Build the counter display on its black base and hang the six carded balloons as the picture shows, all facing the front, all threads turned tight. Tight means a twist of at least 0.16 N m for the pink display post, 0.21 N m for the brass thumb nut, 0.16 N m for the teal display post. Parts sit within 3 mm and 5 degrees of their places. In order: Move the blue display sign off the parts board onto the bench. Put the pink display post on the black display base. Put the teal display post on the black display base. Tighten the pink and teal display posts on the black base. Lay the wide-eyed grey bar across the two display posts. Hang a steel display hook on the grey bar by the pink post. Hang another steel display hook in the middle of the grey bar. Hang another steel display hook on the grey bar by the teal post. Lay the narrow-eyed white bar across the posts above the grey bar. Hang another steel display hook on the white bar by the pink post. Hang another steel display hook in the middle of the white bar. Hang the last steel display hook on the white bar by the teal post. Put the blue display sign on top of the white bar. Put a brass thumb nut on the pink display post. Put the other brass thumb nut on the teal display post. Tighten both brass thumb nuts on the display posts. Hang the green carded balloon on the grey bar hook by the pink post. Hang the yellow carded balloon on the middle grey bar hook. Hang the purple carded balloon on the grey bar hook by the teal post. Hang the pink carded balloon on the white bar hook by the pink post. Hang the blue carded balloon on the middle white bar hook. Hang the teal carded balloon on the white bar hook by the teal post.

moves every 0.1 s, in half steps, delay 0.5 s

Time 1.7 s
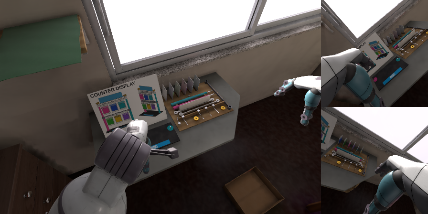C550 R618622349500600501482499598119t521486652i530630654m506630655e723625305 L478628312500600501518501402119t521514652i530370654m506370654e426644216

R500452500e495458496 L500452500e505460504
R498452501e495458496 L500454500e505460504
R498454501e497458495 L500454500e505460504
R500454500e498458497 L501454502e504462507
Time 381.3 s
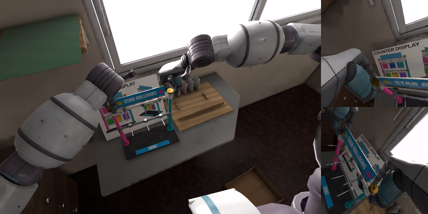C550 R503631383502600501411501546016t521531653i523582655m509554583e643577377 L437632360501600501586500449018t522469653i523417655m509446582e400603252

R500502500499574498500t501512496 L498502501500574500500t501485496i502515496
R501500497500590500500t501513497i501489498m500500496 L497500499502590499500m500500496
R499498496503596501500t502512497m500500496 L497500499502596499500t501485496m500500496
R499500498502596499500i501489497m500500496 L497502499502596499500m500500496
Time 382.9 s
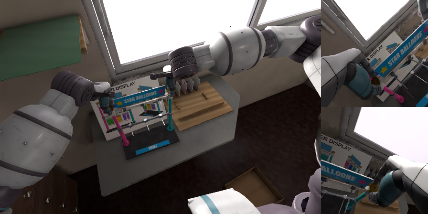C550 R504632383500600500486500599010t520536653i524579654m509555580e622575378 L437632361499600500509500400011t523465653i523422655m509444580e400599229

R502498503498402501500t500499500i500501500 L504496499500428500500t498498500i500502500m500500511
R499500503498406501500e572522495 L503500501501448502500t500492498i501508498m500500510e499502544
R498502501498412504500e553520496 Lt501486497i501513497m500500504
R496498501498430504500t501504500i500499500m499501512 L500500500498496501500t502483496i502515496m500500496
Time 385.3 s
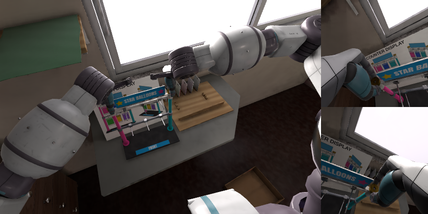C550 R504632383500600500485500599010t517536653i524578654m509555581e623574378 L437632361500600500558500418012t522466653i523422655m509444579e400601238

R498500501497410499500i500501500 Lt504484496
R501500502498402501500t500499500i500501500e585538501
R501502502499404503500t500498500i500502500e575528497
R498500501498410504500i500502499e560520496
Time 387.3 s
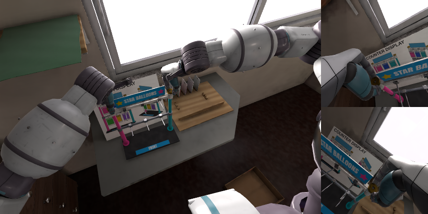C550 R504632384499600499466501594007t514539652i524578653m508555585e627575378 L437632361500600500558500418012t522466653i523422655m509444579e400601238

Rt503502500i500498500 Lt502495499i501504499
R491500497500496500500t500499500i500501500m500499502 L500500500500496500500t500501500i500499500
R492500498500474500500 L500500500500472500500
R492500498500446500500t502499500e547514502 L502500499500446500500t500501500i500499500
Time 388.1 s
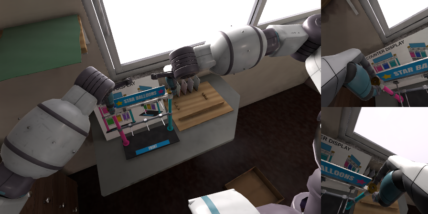C550 R504632383500600501483499599007t510540651i523580654m509555580e624574378 L437632361500600500560500420014t522467653i523420655m509444579e400601240

Rt505515497i501488497m500500496 Lt501485496i502516496m500500496
R495500496498502501500m500500496 L496500498500504500500m500500496
Ri501491498m500500496 L497500499500536500500m500500496
Rm500500496 L497500499500572500500i502514496m500500496
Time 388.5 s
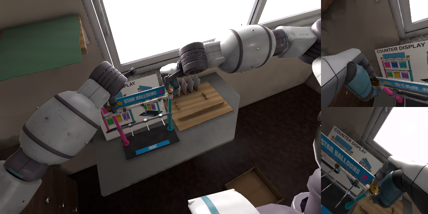C550 R504632383501600501441500581011t515536652i523582654m509554587e635578378 L438632360501600501589500455014t522467653i523419655m509446586e401604254

L494500499500594500500t501489497i502512496
Rm500500496 L496502501502600499500t500487497i502513496m500500496
R496502498500500500500 L497502502502598499500m500500496
L496500501502592496500
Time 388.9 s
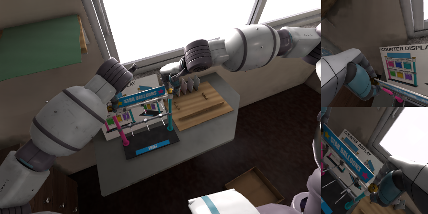C550 R504632384500600500438500579009t517538653i523579654m509554586e636578378 L438632361500600501590500456011t522464653i523420655m509446586e401604252

Rt506514496m500501498 L494500502502566496500m500499498
hold
L496500501503508498500
hold
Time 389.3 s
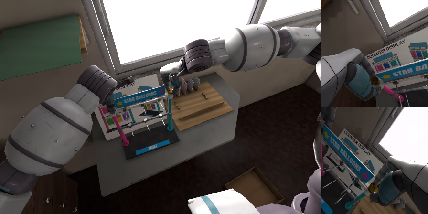C550 R504631383500600500439500579008t517538653i523579654m509554581e636578378 L437632361499600499545499411011t523464653i523421654m509445582e400601234

hold
L497502502t499488497i502511497
L497502502500492500500t500494499i501505499
L497502502500462500500t500501500i500499500
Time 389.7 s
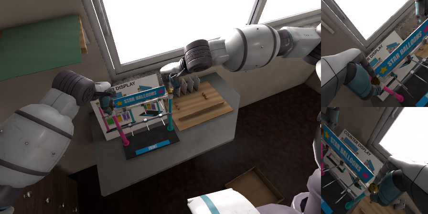C550 R504631383500600501438500579009t517538653i523579654m509555579e636578378 L437632361499600499509499400011t523465653i523421654m509445579e400599229

L497502499500430500500
L499502498500410500500e496506558
L499500498500404500500t501500500i500499500
L500496500499398503500t501501500i500499500
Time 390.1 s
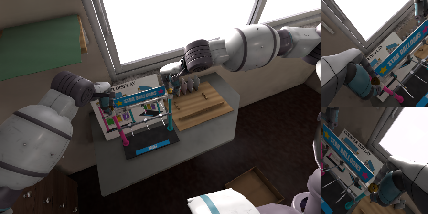C550 R504631383500600501438500579009t517538653i523579654m509555579e636578378 L437632361499600500509500400012t523465653i523421654m509445579e400599229

L502498499499400503500t499498500m500501510
L501500502498432504500t499493499i500505499m499501512
L500500500498470504500t499487497i501511497m500501507
Lt501485496i502514496m500499497
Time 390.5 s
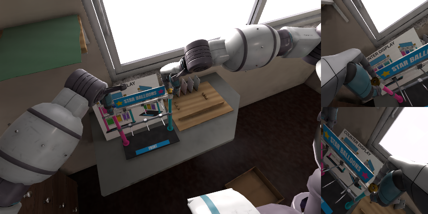C550 R504632383500600501438500579009t517538653i523579654m509555579e636578378 L437632361501600500554500416015t522467653i523419655m509445579e400601238

L496500498498502501500m500500496
L497500499498532501500i502512497m500500496
L496502501498568501500m500500496
L494502499500592500500
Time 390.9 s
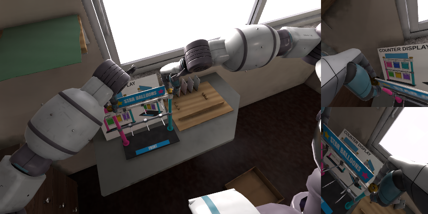C550 R504632384500600500438500579009t517538653i523579654m509555579e636578378 L438632361501600501591500458013t521465653i523420654m509446589e401604254

L494502499501600497500m500500496
L494502502502598496500
L495502503502594496500t498487497m500499498
L495500503503570498500
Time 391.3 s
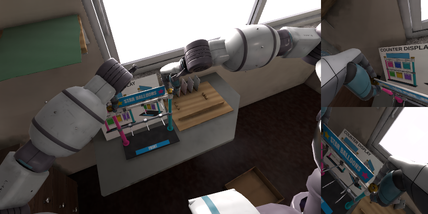C550 R504632384500600500438500579009t518538653i523579654m509555579e636578378 L438632361499600500584501446011t522464653i523421654m509446584e400603248

L494500502503534498500
hold
hold
L497502502t497490497i501508498
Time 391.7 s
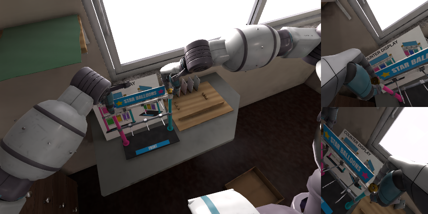C550 R504632383500600501438500579009t517538652i523579654m509555579e636579378 L437632361499600499532499405011t525464653i523421654m509445580e400600232

L497502502502494499500t499497499i500502499
L497502499502464499500t500501500i500499500
L497502499499432498500
L500500500500412500500i500499500e496510558
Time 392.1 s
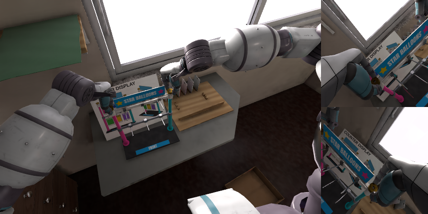C550 R504632383500600501438500579009t517538652i523579654m509555579e636578378 L437632361499600500509500400011t525464653i523422654m509444579e400599229

L500500500500404500500t501500500i500499500
L500498500499400503500t501501500i500499500
L502500499497402502500t497498500i499498501m500501510e505516615
L502500499498432504500t497493498i500504499m500501512
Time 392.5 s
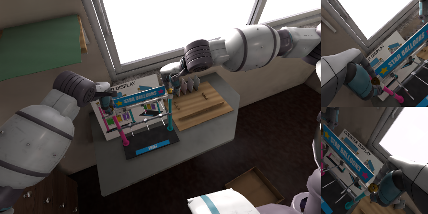C550 R504632383500600501438500579009t517538652i523579654m509555579e636578378 L437632361500600500525500403014t524466653i523420654m509444579e400600232

L500498500498470504500t498487497i501510498m500501507
Lt500485496i502513496m500500497
L496500498498502501500t501488497i502510497m500500496
L497500499498532501500t501490498i501508498m500500496
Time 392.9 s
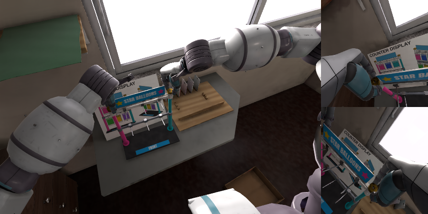C550 R504632383500600501438500579009t517538652i523579654m509555579e636578378 L437632361501600501580500440015t525467653i523419654m509444579e400603250

L496502501500568500500t501489497i501509498m500500496
L494502499500592500500t501488497i501510498
L494502499502600499500t499487497m500500496
L496502501501598497500i502511497m500499497
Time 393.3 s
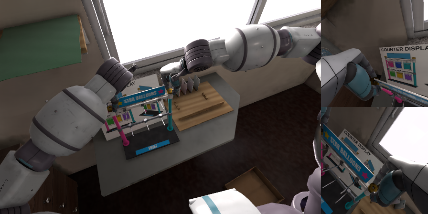C550 R504632383500600501438500579009t517538653i523579654m509555579e636578378 L438632361500600501591500458011t522464653i523420654m509446586e401603255

L496502501502594496500t495488497
L494500502503570498500
L488500501505534497500
L490502500502510496500
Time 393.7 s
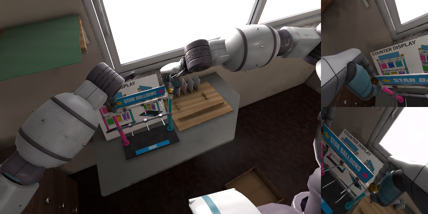C550 R504631383500600501438500579009t518538652i523579654m509555579e636578378 L438632361499600499562500421010t526463653i523421654m509446582e400601239

Lt491490497
hold
Rt504512497m500501500 Lt492491498i501509498
Rt502505499i501496499 Lt496496499i500504499
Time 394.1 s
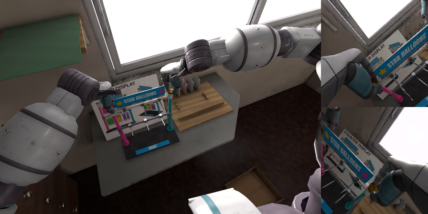C550 R504631383500600500438500579009t518538652i523579654m509555579e636578378 L438632361498600499513499401008t528462653i524422654m509445579e400599230

Rt500499500i500501500m500499500 Lt500501500i501500500
Rm500499500 Li500499500
R496502501500500500500 L491502501500498500500
R496502501t501501500i500501500 L493502500500478500500t498500500i500499500
Rt502500500i500503500 L496502501500450500500t497501500i499498500
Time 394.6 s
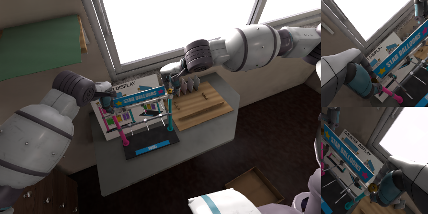C550 R504631383500600500438500579010t518538653i523579654m509556579e636578378 L438632361500600500509500400008t528461653i523422654m509445579e400599229

R498494501t503495500i499506500m500500502 L497500499500432500500t495506500i499494500m500500502
R498482501t505493500i499507501m500500507 L500500500500428500500t492508500i498491500m500501507
R498482501t505492500m500498509 L500492500499448503500t491508499i499493500m500502509e497504546
R500490500t504495500m500499509 L502480499499476503500t495504500i500497501m499501509
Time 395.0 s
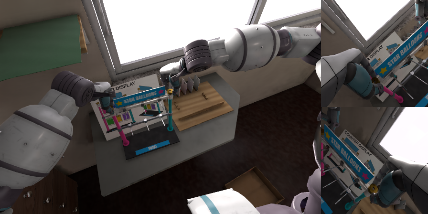C550 R503631383500600501438499578013t516534653i523580654m509555579e636578378 L437632361500600500514500401012t531464653i524420654m509445579e400599229

Rt501499500i500501500m500500507 L502478499t498501500m499500507
Rt500501500m500500503 Li500501500m500500503
Rt499502500m500501503 Lt500499500m500499502
Lm500499501
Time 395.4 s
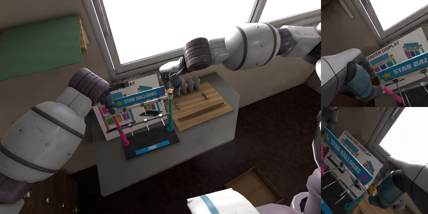C550 R503629383500600501438500578023t521528653i522587655m509554585e636577378 L437632361501600501556500417023t523472653i522412654m509446585e400601237

hold
Lm500500501
hold
hold
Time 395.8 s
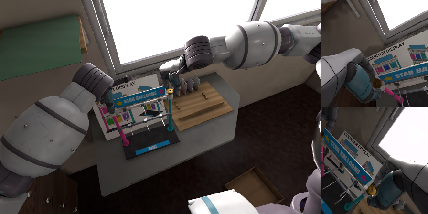C550 R503629383500600501438500579024t522527653i522588655m509554591e636577378 L437629361500600500558501418023t521473653i522412655m509446591e400600239

R500502500
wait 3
Li500499500
Lt500506501i501491502m499499507
Lt500520503i504477503m499493530
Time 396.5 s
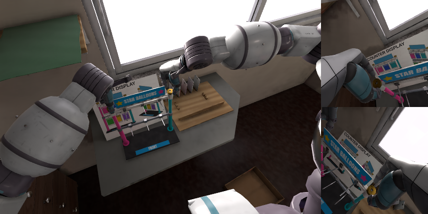C550 R503629383500600500438500579024t521528653i522588655m509554592e636577378 L437629361500600500558500418023t521473653i522412655m509446593e400600239

Lt500529502i508468501m498464554
Lt501530498i508473498m499437551
Lt500523496i508481496m500440530
Lm504462508
Lm503479501
hold
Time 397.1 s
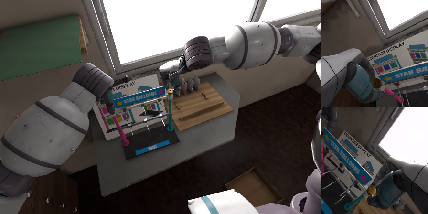C550 R503629383500600500438500579024t521528653i522588655m509554592e636577378 L437629361500600500558500418045t521485656i524395658m509444612e400600239

hold
Rt500499500i500501500 Li500497499
Rt500493502i501510502m499500510
Rt500479502i504524502m498508532
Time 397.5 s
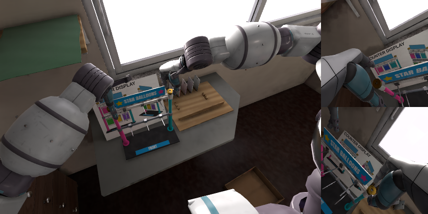C550 R503629383500600500438500579024t521528653i522588655m509554592e636577378 L437629361500600500558500418116t521512652i533374655m508379655e400600239

Rt500469501i508532500m497537555
Rt500468498i508527498m500563551
Rt500478496i507518497m502566528
Ri504509498m503538506
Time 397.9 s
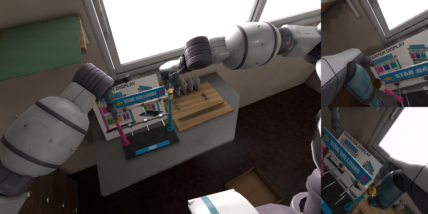C550 R503629383500600500438500579024t521527653i522589655m509554593e636577378 L437629361500600500558500418119t521514652i534372654m509370655e400600239

Rt500496499m502519499
hold
hold
hold
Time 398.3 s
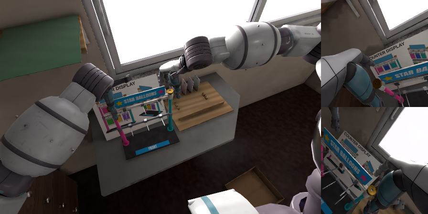C550 R503629383500600500438500579099t521493654i530624655m506600654e636577378 L437629361500600500558500418119t521514652i534371654m509370655e400600239

Rt500503501i500494501m500496500 Lt500493501i500504500m500503499
Rt500506501i500491501m500493500 Lt500489501i500507500m500507499
Rt500509501i500489500m500490500 Lt500487501i500509500m500510500
Rt500511501i500490500m500489500 Lt500488500i500507499m500511500
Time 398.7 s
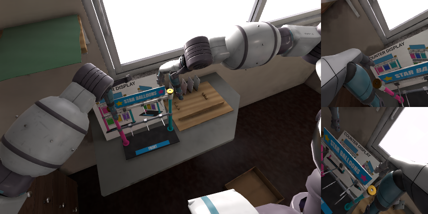C550 R503629383500600500438500579119t521486652i533630654m509630655e636577378 L437629361500600500558500418119t521514652i534371654m509370655e400600239

Rt500511500i500490500m500489500 Lt500489500i500507499m500511500
Rt500511500i500490500m500489500 Lt500489500i500509500m500511500
Rt500510500i500489500m500489500 Lt500489500i500510500m500511500
Rt500510500i500489500m500489500 Lt500489500i500511500m500511500
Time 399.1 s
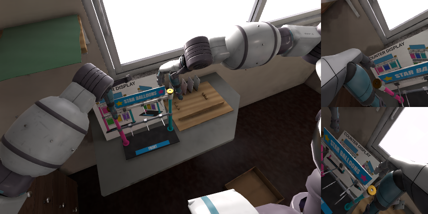C550 R503629383500600500438500579109t521493653i533620655m509623655e636577378 L437629361500600500558500418105t521503653i533380655m509376654e400600239

Rt500511500i500489500m500489500 Lt500489500i500511500m500511500
Rt500510500i500489500m500489500 Lt500490500i500511500m500511500
Rt500509500i500489500m500489500 Lt500492500i500511500m500511500
Rt500509500i500489500m500489500 Lt500492500i500511500m500511500
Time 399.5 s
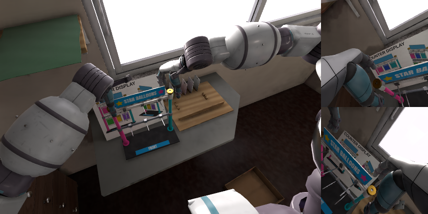C550 R503629383500600500438500579082t521506653i533607655m509609655e636577378 L437629361500600500558500418079t521489653i533390655m509390654e400600239

Rt500509500i500495500m500495500 Lt500502500i500501500m500501500
Rt500509500i500496500m500495500 Lt500497500i500502500m500502500
Rt500501499i500497499m500497499 Lt500501500i500502500m500501500
Rt500499500i501499500m500498500 Lt500496500i500505500m500505500
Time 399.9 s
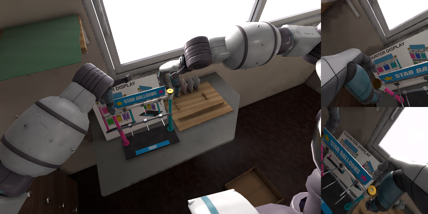C550 R503629383500600500438500579056t521518653i533593655m509595655e636577378 L437629361500600500558500418053t521477653i533404655m509404654e400600239

Rt500502500m500499500 Lt500496500i500505500m500505500
Rt500504500i500500501m500499500 Lt500494499i500502499m500502499
Rt501510499i499496500m500496499 Lt500499500i500501500m500501500
Rt500502500i499500500m500499500 Lt500499500i500501500
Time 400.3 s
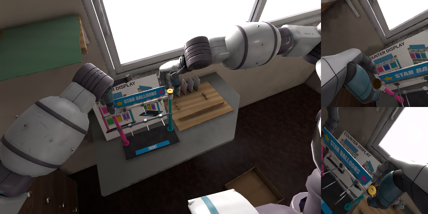C550 R503629383500600500438500579039t521527653i533586655m509588654e636577378 L437629361500600500558500418045t521475653i533409655m509409654e400600239

R501502497500502500500 L500500500500496500500t500496499i500503500m500503500
R499508496500504500500i501502500 L500502500500488500500t500499500i500501500m500501500
R499512496500506500500t500498500m500501500 L500504500500482500500
R499514498t500499500 L498508501499478498500
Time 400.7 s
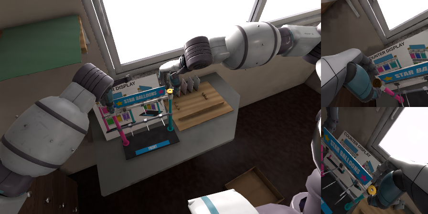C550 R503629383500600500438500579035t521530653i533585655m509586654e636577378 L437629361500600500558500418037t521470653i533413654m509413654e400600239

R499512498 L498510501499480498500t500501500i500499500
L501514502
L502512499
hold
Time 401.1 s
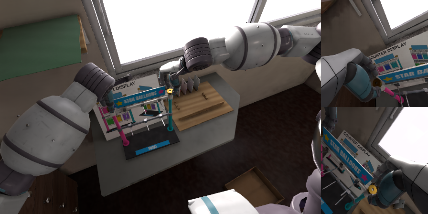C550 R503630383500600500440500580035t521530653i534586655m509586654e636578378 L437629361500600500563500423034t521469653i533415654m509414654e400601240

hold
hold
hold
hold
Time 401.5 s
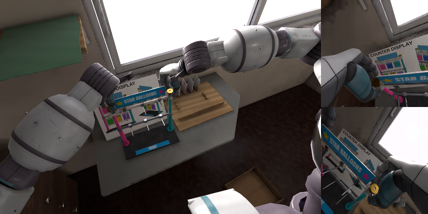C550 R503632382500600500441500580036t521530653i534586655m509586654e635579378 L437632361501600500570500428036t521470653i533414654m509414654e400602243

hold
L500502500
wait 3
Rt500504500i500496500m500497500 Lt500498500i500503500m500503500
Rt500505500i500494500m500495500 Lt500496500i500504500m500504500
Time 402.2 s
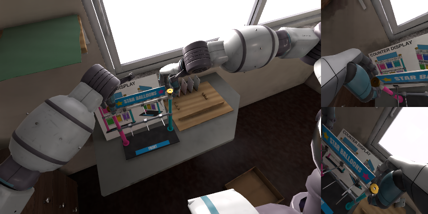C550 R503632382500600500441500580036t521530653i534586655m509586654e635579378 L437632361501600500570500428036t521470653i533414654m509414654e400602243

Rt500505500 Li500504500m500504500
Rt500504500i500494500m500495500 Lt500497500i500504500m500504500
Rt500499500i500494500m500495500 Lt500502500i500504500m500504500
Ri500494500 L498500501i500504500m500504500
Ri500499500m500495500 Li500505500m500504500
Rm500495500 Li500505500m500504500
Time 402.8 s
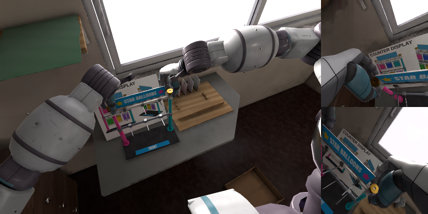C550 R503632382500600500441500580029t521533653i534581655m509583654e635579378 L437632361501600500570500428030t521468653i533417654m509417654e400602243

Rm500495500 Li500505500m500504500
Rt501511498i499493498m500497498 Li500499500m500504500
Rt502520495i498489497m499494496 Lm500504500
Rt502521495i498489497m499493496 Lm500505500
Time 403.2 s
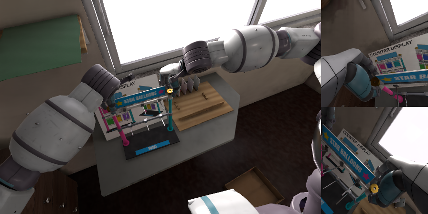C550 R503632382500600500441500580024t521532653i534576655m509577654e635579378 L437632361501600500570500428027t521468653i533422655m509422654e400602243

Rt501518495 Lt501491499i499506499m500503499
Rt501518495m500492497 Lt501485497i499510498m499505497
Rt501520494i498488496m500491496 Lt501483496i499510497m499507496
Rt501523493i498487496m500490496 Lt501483496i499510497
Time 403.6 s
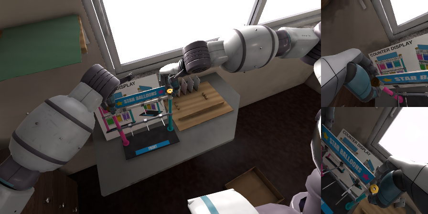C550 R503632383500600500441500580022t522533653i534575655m509575655e635579378 L437632361501600500570500428024t521469653i534424655m509426654e400602243

Rt502525492i498486495m499489495 Lt502482496i498511497m500508497
hold
hold
R500500500499508498500e493486500 L500500500500508500500
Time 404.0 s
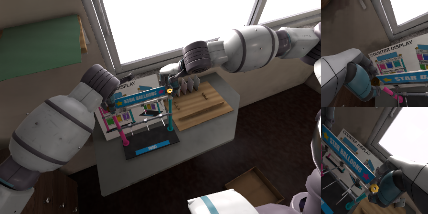C550 R503632382500600500441500581020t522535653i534574655m509575654e635579378 L437632361501600500570500428019t521466653i534426655m509428654e400602243

R500500500499516498500 L500500500500516500500
R500498500500522500500 L500500500500522500500
R500500500500522500500 L502500499500522500500
R501500502500522500500 L503500501500522500500t500480494i498512496m499509496
R501498502502522499500t503518495i497490497m501494498 L503500501500522500500t499478493i498514495
R500498500502522499500t504517496 L501500502500524500500t499475492i498515494m499510495
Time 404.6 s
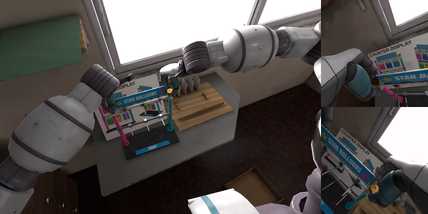C550 R503632382500600500445500584018t521536653i535574655m508574653e634577378 L437632361500600500566500425019t522466653i534426655m509428654e400602241

R501498502500522500500t505519494i497489496m500493497 L501500502502524499500
R501500502499524498500t507522494i497488496m499491496 L500500500502524499500
R503500501499524498500t508525492i497487495m499489495e474488498 L502500499500522500500t498476493
R503498501502522499500 L501500502500522500500
